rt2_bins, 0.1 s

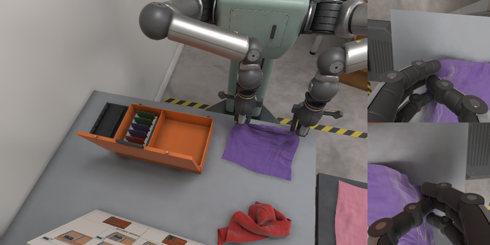R 400 16 93, 0 1 -100, -100 0 0, 0, tips 0 -5 143, 23 0 144, 0 11 148, -23 2 144. L 398 222 93, -1 0 -100, 100 0 -1, 0, tips 0 7 145, 23 5 144, 0 -10 148, -23 3 145. Base. Camera 959 26 896, -51 -23 -83, -29 95 -9

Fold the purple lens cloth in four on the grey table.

0 129 128 130 128 128 128 255 128 128 128 128 128 128 128 128 128 128 128 128 130 128 131 128 128 128 255 128 128 128 128 128 128 128 128 128 128 128 128 128 128 128
